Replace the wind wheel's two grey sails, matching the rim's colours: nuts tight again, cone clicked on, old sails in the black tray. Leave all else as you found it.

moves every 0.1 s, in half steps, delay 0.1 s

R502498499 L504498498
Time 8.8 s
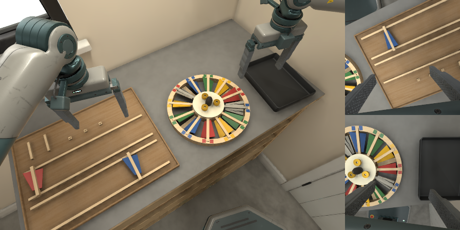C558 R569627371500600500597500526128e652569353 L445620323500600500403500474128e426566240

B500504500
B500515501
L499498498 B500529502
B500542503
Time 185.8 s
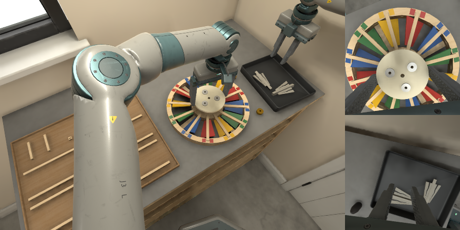C558 R603648406500600500556500417040e646571332 L529654362500600500405500469120e469562306

L498514496
L498512496
L499514498
L499514498
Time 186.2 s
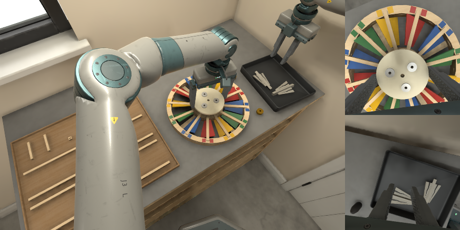C558 R603648406500600500556500417040e646571332 L529657362500600500405500469120e469564306

L499516498
L498516496
L498518496e508512503
L498512496
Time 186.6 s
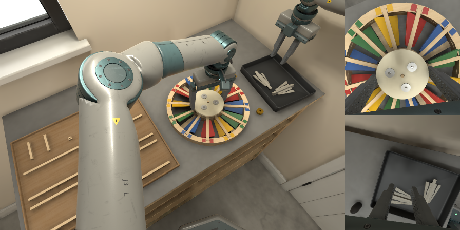C558 R603648406500600500556500417040e646571332 L529660362500600500405500469120e469566306

hold
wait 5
L497496497
hold
hold
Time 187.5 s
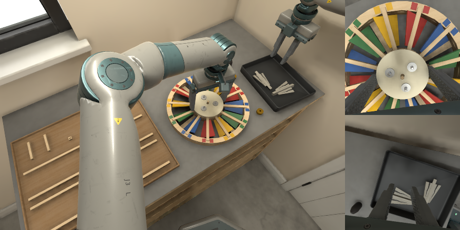C558 R603648406500600500556500417040e646571332 L529662362500600500405500469120e469566307

hold
L498498496500500500510
hold
hold
L499498498
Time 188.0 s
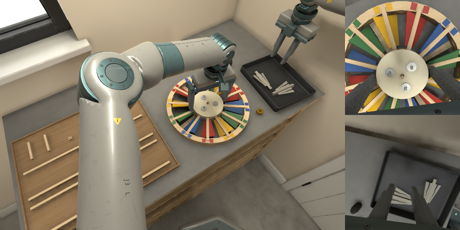C558 R603648406500600500556500417040e646571332 L528662362500600500405500469128e469566307

R487500495500490500500 L499488498
R465504494500476500500 L499470498
R432510490500454500500 L489456496500488496500
R402516486502432499500 L475452491503470486500
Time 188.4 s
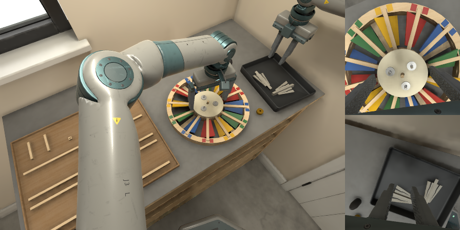C558 R599648406499600500563500422040e645571333 L529659362500600500405500469128e469565306

R382522484502416499500 L453464488502446475500e411476475
R369524480500408500500 L434480483500424465500
R373522483500410500500 L421492479494410457500
R382522484500416500500 L416500477488404453500
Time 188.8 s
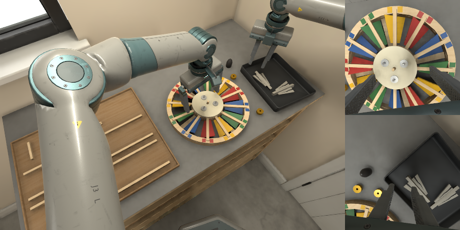C558 R576653403500600500595500469040e631574338 L519653360518598505428516433128e448560300

R405518487500430500500 L416500477480402450460e353530437
R428512490500448500500 L418500477475404448460e361540431
R455506491500466500500 L421498478471410447460e372542427
R478502494 L423496479467418449460e387554429
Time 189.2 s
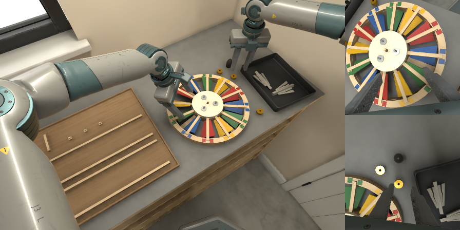C558 R562656401500600500600500505040e622577341 L504654356544589510484519403088e423565287

L434496483468432457460
L451498486472450466460
L470496491482468477460
L487498495491484489481
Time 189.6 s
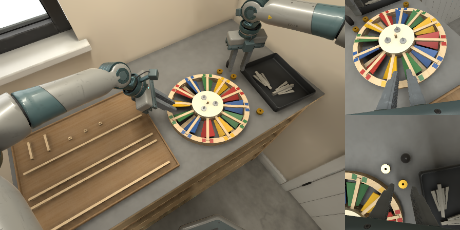C558 R561656401500600500600500507040e621577341 L495653354558580514519503402007e411571278

R501498497
hold
hold
L498498496
R501500497501500502497 L498500496
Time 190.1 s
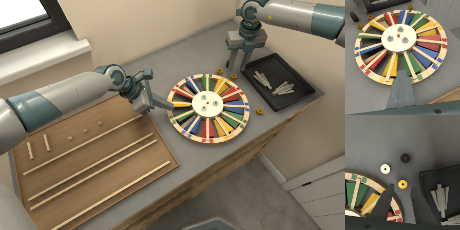C558 R561656401500600500600500507040e621577341 L494653353560579515524500403000e408573276

R501516497 L501512497
R502532499 L503528497
R501544497e485522506 L503536497
R501548497 L501534497
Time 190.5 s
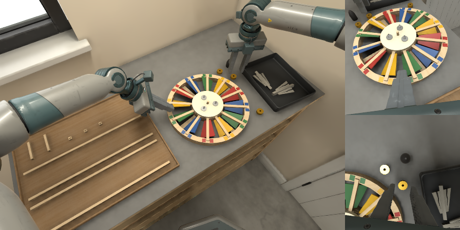C558 R561660401499600500600501507037e621578341 L494656353560579514524500403000e408574276

R501540497502500499500 L501526497
R501532497 L501522497
R501518497 L501512497
R501508497
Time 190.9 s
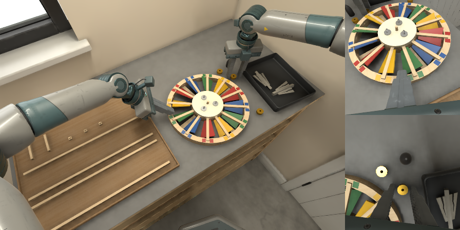C558 R561667401500600500600500507037e621581342 L494661353560579515524500403000e409577277

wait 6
R500498500
hold
hold
hold
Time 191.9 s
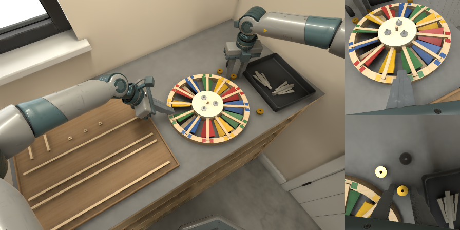C558 R561668401500600500600500507037e620582342 L494661353560579515524500403000e408578277

R501498497500500500463
hold
hold
hold
R502486499
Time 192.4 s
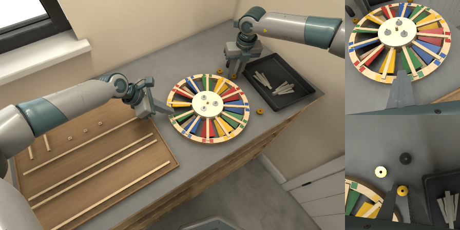C558 R561668401500600500600500507025e621582342 L494661353560579515524500403000e408578277

R502464499
R499442498
R498426496500498500500
R485426485500488500500
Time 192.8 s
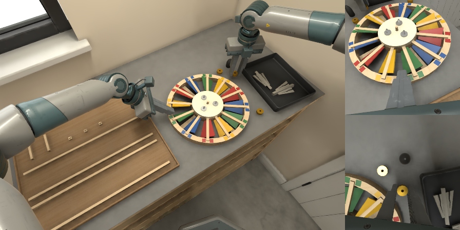C558 R561662401500600500600500507025e621580341 L494661353560579515524500403000e408578277

R463432466499470498500
R435450441499448498500
R413470420499428498500
R401486408498418501500e461490506
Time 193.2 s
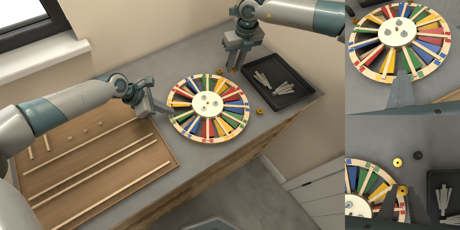C558 R552650393501600501594499534025e619573341 L494661353560579515524500403000e408578277

R396496401498412501500e450490506
R398498405498414501500
R405500410498420501500
R420498426498434501500
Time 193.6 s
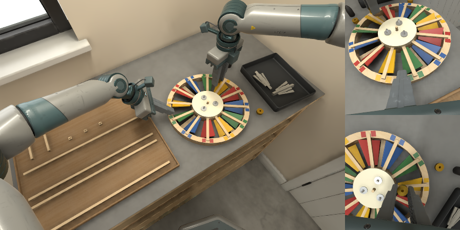C558 R536650378500600500569499573025e614571342 L494661353560579515524500403000e408578277

R440498443498450501500
R463498464500468500500
R481498482
hold
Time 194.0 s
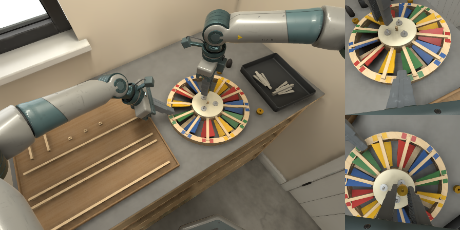C558 R526650368501600500544500590025e606571342 L494661353560579515524500403000e408578277

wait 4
R502500499
hold
hold
R502512499
R500524500
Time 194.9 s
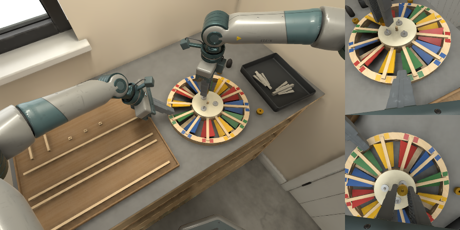C558 R526650369500600500544500590025e606571342 L494661353560579515524500403000e408578277

R500530500
R500524500501498502500
R502520499
R502516499
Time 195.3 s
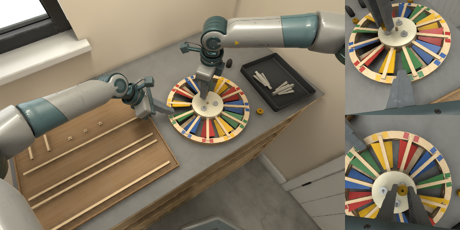C558 R525655369500600500544500590025e606574343 L494661353560579515524500403000e408578277

R502510499
R502504499500508500500
R502502499500548500500
R502502499500594500500e489490500
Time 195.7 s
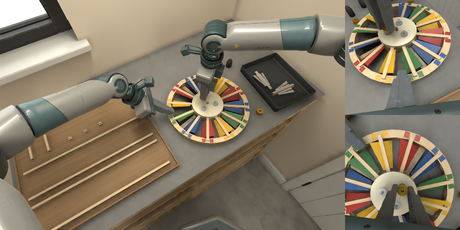C558 R526657369500600500544500590025e606575343 L494661353560579515524500403000e408578277

R502502499500628500500
R502502499500638500500
R502502499500640500500
R502502499500642500500
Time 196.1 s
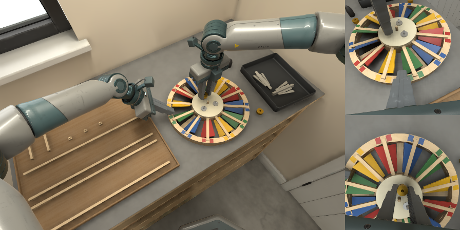C558 R526657369500600500590500544025e605573343 L494661353560578515524500403000e408578277

R502502499500642500500e493490499
R502502499500642500500
R502502499500640500500
R502502499500642500500e490486498
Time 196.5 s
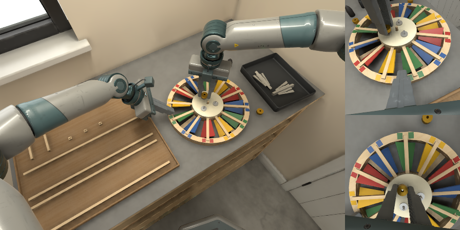C558 R526657369500600500592500461025e605571342 L494661353560579515524500403000e408578277

R502502499500642500500
R502502499500642500500
R502502499500640500500e490486498
R502502499500640500500
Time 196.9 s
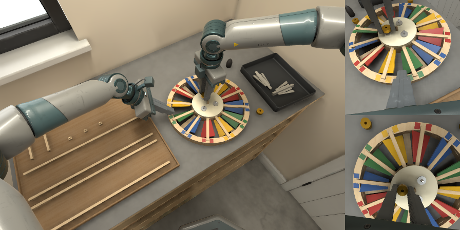C558 R526657369500600500530500405025e604568342 L494661353560579515524500403000e409578277

R502502499500640500500
R502502499500642500500e488482497
R502502499500642500500
R502502499500642500500
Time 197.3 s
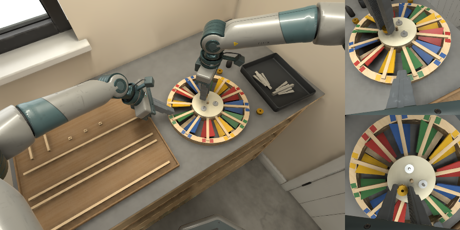C558 R526657369500600500448500415025e602564341 L494661353560579515524500403000e408578277

R502502499502640499500e484476494
R502502499500640500500
R502502499500642500500
R502502499500634500500
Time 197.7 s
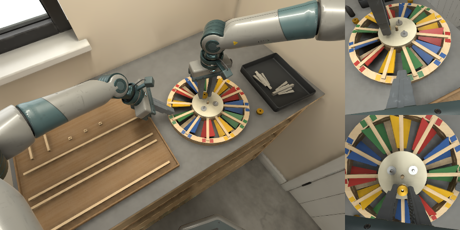C558 R526657369500600500401500483025e600560340 L494661353560579515524500403000e408578277

R502502499502594499500
hold
R502502499500516500500
hold
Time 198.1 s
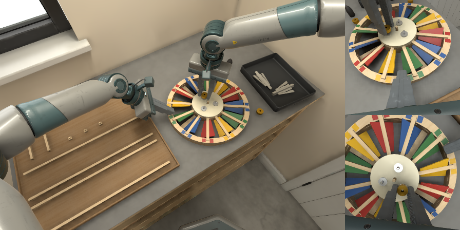C558 R526657369500600500410500544025e599556339 L494661353560578515524500403000e408578277

R502502499500500500500
R502502499500498500510
R502502499500498500507
hold
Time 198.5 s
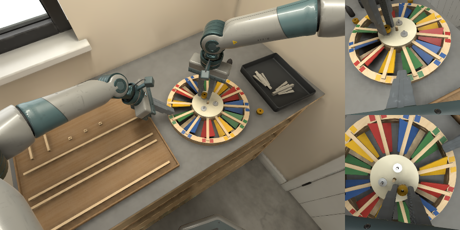C558 R526657369500600500411500545025e599556339 L494661353560579515524500403000e408578277

hold
hold
R501492497
R501488497500492500500
R502488499500452500500e498504501
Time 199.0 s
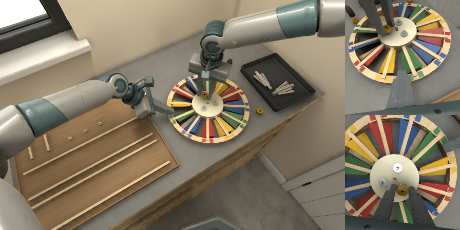C558 R526657369500600500411500545032e599556339 L494661353560579515524500403000e408578277

R502494499500408500500
R500498500500376500500
R501500497500364500500
R501498497500360500500
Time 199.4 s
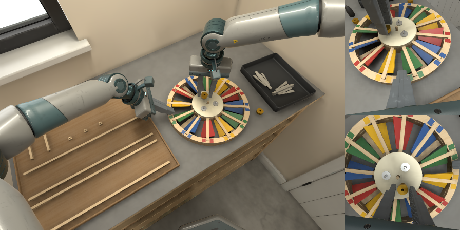C558 R526656369500600500400500492032e601559340 L494661353560579515524500403000e408578277

R501498497500360500500e508528508
R502498499500360500500
R502498499500360500500
R502500499500360500500
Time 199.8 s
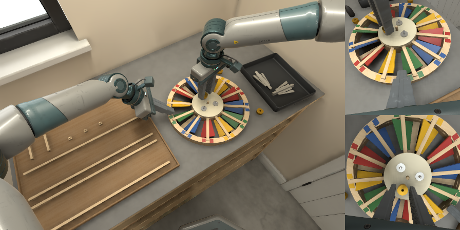C558 R526656369500600500441500419032e603564341 L494661353560579515524500403000e408578277

R501500497500360500500e502526506
R499500498500360500500
R499498498500360500500
R500498500500360500500e502520504
